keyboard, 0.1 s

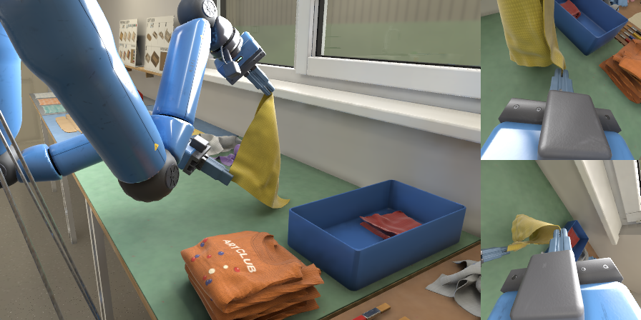R 59 116 863, 63 67 39, 74 -67 -5, 2. L -31 324 842, 84 51 -18, -22 3 -97, 2. Base. Camera 1209, 0 32 95, 100 0 0

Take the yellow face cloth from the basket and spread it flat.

R> d2 r2 w1 i2 e2 j2 x1 L> a3 r3 w4 i1 x2
